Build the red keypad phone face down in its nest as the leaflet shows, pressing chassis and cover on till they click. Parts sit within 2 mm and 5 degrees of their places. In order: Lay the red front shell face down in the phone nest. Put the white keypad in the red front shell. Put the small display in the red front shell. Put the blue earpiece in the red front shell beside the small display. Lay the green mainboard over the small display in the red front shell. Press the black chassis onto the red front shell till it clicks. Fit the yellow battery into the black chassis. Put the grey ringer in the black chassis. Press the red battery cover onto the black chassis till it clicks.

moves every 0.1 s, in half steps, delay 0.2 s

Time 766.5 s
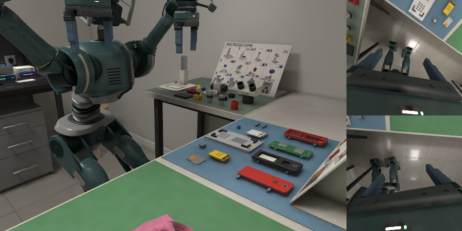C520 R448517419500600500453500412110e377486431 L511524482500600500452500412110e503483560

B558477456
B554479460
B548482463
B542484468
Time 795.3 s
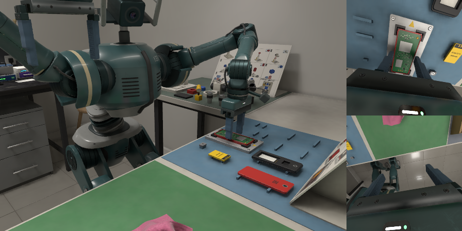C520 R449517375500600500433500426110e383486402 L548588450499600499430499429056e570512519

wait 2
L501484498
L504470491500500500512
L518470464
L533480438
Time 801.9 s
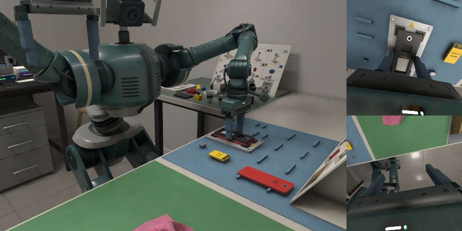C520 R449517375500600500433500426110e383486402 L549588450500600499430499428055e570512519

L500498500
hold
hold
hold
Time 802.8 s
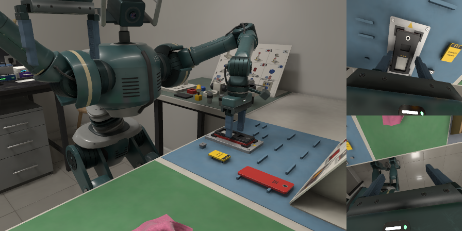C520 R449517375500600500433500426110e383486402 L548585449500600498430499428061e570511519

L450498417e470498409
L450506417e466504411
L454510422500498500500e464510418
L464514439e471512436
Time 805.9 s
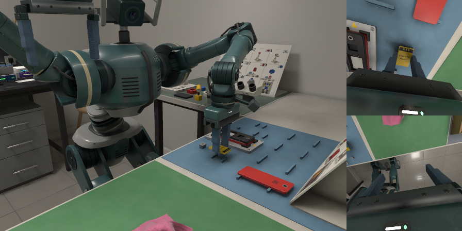C520 R449517375500600500433500426110e383486402 L532585423500600499431499428035e560511491

L538502596e533498597
L536506592e525504595
L530508574502502501500e517506575
L521508551
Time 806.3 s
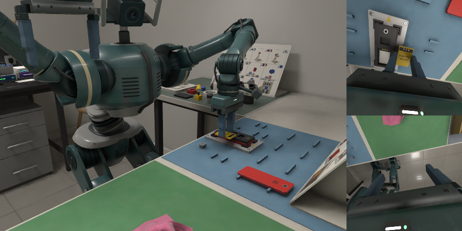C520 R449517375500600500433500426110e383486402 L540583442500600499431499428035e567508511

L509504526
hold
hold
L501500498
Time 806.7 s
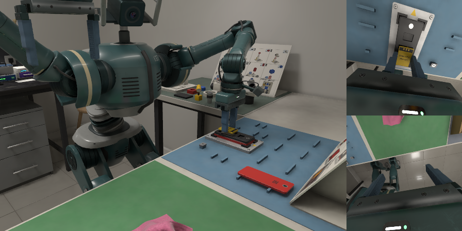C520 R449517375500600500433500426110e383486402 L544584454499600499430499428035e569509523

hold
L500504500
L500508500
L500508500
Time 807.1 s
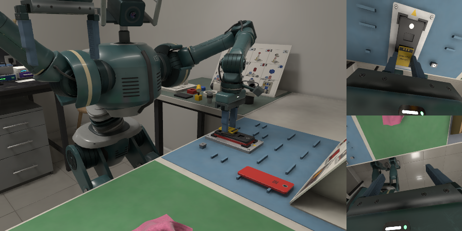C520 R449517375500600500433500426110e383486402 L544584454499600499430499428035e569509523

L500508500
hold
L500502500500500500506
hold
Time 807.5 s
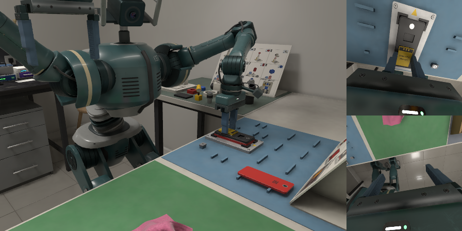C520 R449517375500600500433500426110e383486402 L544586454499600499430499428035e570510522

hold
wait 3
L499494502
L499490502500500500471
hold
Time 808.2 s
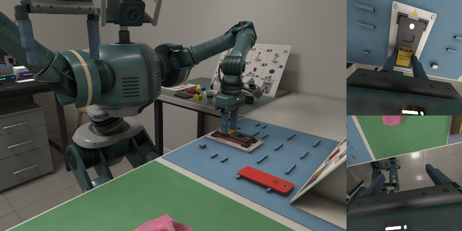C520 R449517375500600500433500426110e383486402 L544586454499600499430499428041e570510522

hold
hold
hold
hold
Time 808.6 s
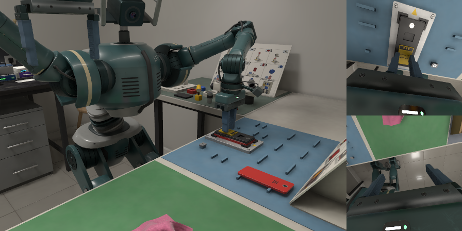C520 R449517375500600500433500426110e383486402 L544585454499600499430499428021e569510523

hold
L500504500
L500510500
L500514500
L500516500
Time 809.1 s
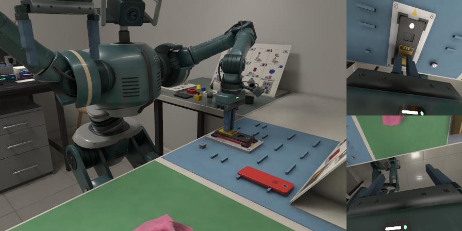C520 R449517375500600500433500426110e383486402 L544585454500600499430499428012e569510523

L500520500
L500522500
hold
hold
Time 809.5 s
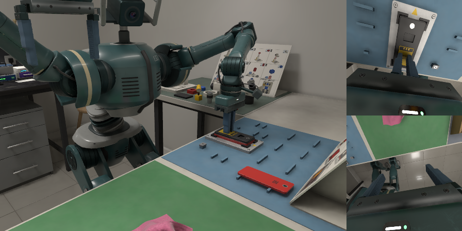C520 R449517375500600500433500426110e383486402 L544587454500600499430499428012e570511522

hold
L498500499
L490482493500500500522
L460472473
L428476453e474470431
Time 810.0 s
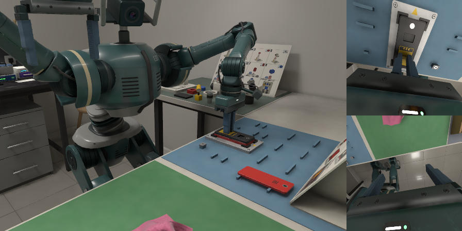C520 R449517375500600500433500426110e383486402 L544587454499600499430499428012e570511522

L412492440e467474410
L414504441e466484409
L432514454e471496425
L454518468
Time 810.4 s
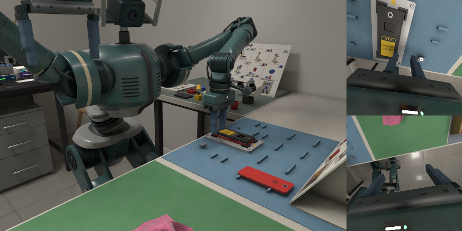C520 R449517375500600500433500426110e383486402 L532583445500600499430500428034e565506509

L477512484
hold
hold
hold
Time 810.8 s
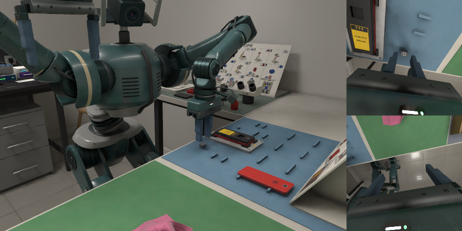C520 R449517375500600500433500426110e383486402 L521586438500600500430500428034e561506497

hold
L500510500
L502520501
L501526503
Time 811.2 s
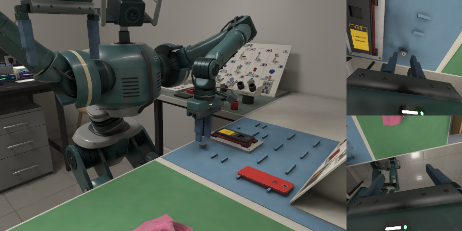C520 R449517375500600500433500426110e383486402 L521586438500600499430499428034e561506497

L502524501
L500514500
hold
hold
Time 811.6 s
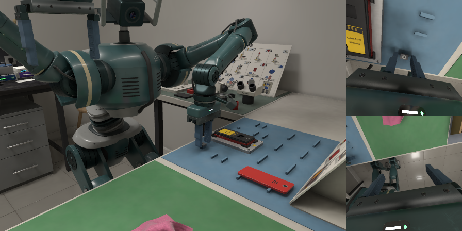C520 R449517375500600500433500426110e383486402 L521591438500600499430499428034e562508496

L500500500500500500485
hold
hold
hold
hold
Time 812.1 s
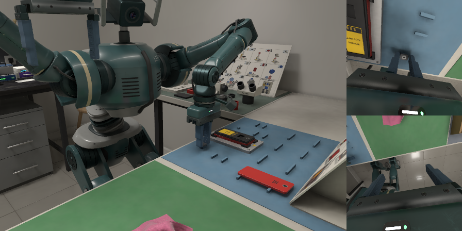C520 R449517375500600500433500426110e383486402 L521591438500600499430499428022e562508496

hold
L500484500
L506468502
L532462507
L563466514
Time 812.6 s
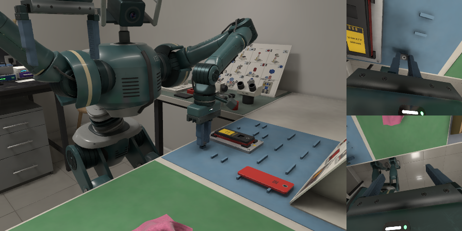C520 R449517375500600500433500426110e383486402 L521589438500600499430499428021e562508496

L585480517e524502560
L593494520e524508557
L593502520e523516555
L589506519e520520545
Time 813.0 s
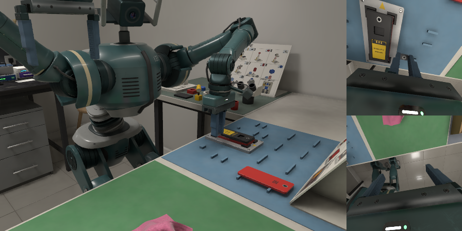C520 R449517375500600500433500426110e383486402 L535583441499600499430499428021e565507506

L569508516e513516533
L548506511
L524504504
hold
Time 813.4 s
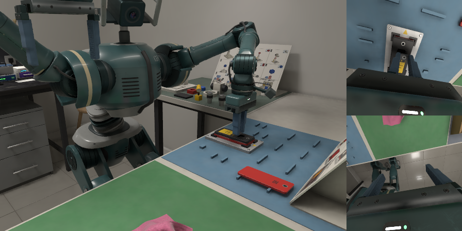C520 R449517375500600500433500426110e383486402 L552584445499600499430499428021e569510516

hold
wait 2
L500504500
L500508500502498501500
L500510500
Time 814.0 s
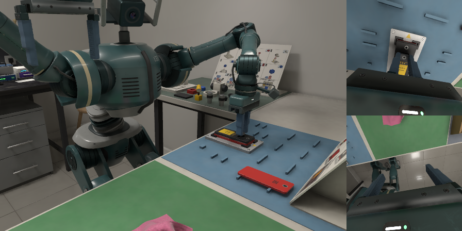C520 R449517375500600500433500426110e383486402 L554584445500600499430499428021e569511517

L498510499
hold
L500502500500500500506
hold
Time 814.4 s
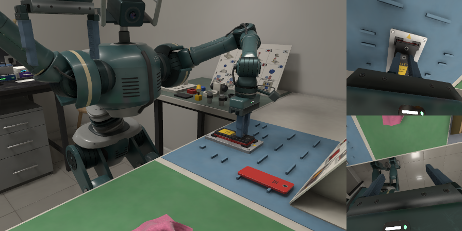C520 R449517375500600500433500426110e383486402 L554586445499600500431499428021e570512517

hold
hold
L500486490
L499472473500500500540
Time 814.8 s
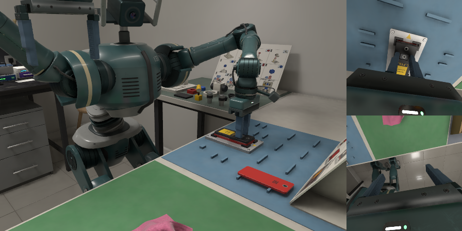C520 R449517375500600500433500426110e383486402 L554586445499600500431499428027e570512516

L500478437497502501540
L501492406496502502532
L500500391498500503500
L499500388496500502500e468516405
